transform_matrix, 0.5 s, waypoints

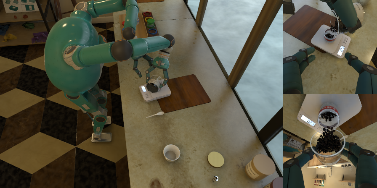R 450 -349 124, -31 -50 -81, 87 -50 -2, 62, tips 0 -43 145, 12 37 146, -12 36 146. L 412 -236 109, 38 -50 -78, -80 -60 0, 78, tips 0 48 146, 12 -47 146, -12 -46 146. Base. Camera 283 -1107 983, 7 62 -78, 99 -10 1
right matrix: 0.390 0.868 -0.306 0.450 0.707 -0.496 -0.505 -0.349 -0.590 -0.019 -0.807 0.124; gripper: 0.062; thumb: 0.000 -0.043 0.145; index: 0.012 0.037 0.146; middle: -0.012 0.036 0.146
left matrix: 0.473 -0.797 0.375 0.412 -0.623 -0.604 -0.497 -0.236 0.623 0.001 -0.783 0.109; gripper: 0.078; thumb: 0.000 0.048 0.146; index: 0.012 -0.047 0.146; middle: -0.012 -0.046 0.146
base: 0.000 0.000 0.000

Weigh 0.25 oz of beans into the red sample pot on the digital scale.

right matrix: 0.388 0.868 -0.310 0.449 0.706 -0.496 -0.506 -0.349 -0.593 -0.022 -0.805 0.124; gripper: 0.048; thumb: 0.000 -0.004 0.133; index: 0.012 0.004 0.137; middle: -0.012 0.004 0.137
left matrix: 0.472 -0.797 0.376 0.413 -0.624 -0.604 -0.496 -0.236 0.623 -0.001 -0.782 0.109; middle: -0.012 -0.047 0.146
